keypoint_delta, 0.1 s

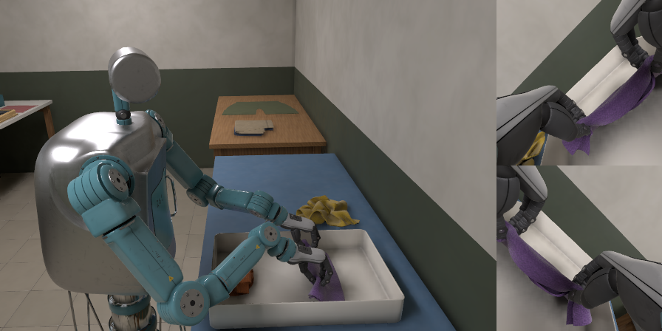R 190 716 922, 29 96 1, 96 -29 2, 3, tips 15 36 125, 22 53 125, 4 54 126. L 186 717 1082, 29 96 0, -96 29 -2, 3, tips 15 -36 125, 21 -54 125, 5 -54 125. Base. Camera 791, -1 37 93, 100 2 0

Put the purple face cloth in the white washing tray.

R469515498494500501486504501t502516495i498489496m500494497 L469515500495500500487504500t502480493i499512495m500506497
